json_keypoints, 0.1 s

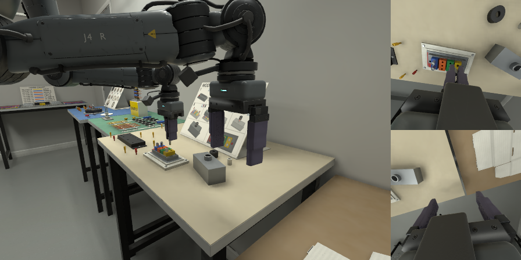R 268 -369 155, 0 0 -100, -14 -99 0, 94. L 335 -28 91, 0 0 -100, 0 -100 0, 9. Base. Camera 2 -600 280, 59 77 -25, 79 -61 -2
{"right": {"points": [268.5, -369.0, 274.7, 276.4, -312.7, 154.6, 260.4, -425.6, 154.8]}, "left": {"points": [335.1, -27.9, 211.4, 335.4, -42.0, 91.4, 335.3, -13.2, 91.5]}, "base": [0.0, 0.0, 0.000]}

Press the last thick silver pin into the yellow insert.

{"right": {"points": [268.5, -368.9, 274.7, 276.3, -312.5, 154.6, 260.4, -425.3, 154.7]}, "left": {"points": [334.6, -33.7, 202.4, 335.2, -44.0, 82.4, 335.1, -24.0, 82.4]}}
